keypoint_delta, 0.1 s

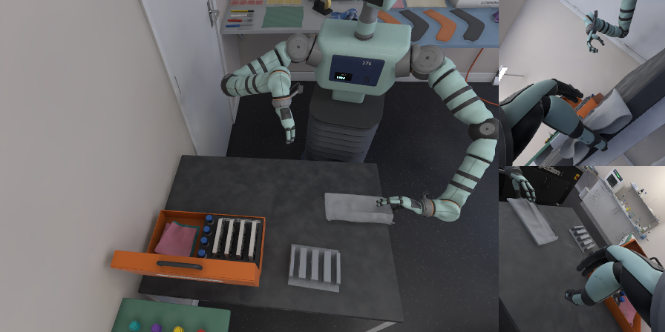R 79 788 707, 0 100 0, 16 0 -99, 36, tips 13 15 104, 18 64 105, 3 64 105. L 426 987 503, -78 62 6, 62 79 -5, 77, tips 13 5 105, 18 -84 105, 3 -84 105. Base. Camera 1010, -6 80 59, 100 8 0

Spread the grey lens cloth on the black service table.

R500500500499500504501500496t500500500i500500500m500499500 L502496500497496500503503499t500500500i500501500m500500500 B500500500
